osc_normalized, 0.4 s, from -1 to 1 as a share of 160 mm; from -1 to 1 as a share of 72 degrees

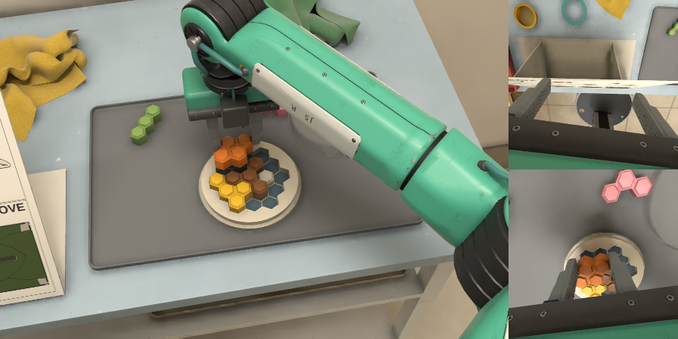R 681 -170 61, 1 0 -100, 13 -99 0, 42. L 619 219 333, 0 0 -100, 0 -100 0, 110. Camera 202 -207 701, 55 2 -83, -1 -100 -3

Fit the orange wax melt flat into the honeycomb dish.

[-0.006, -0.003, -0.077, 0.000, 0.001, -0.007, 0.42, 0.000, 0.000, 0.000, 0.000, 0.000, 0.000, -1.00]
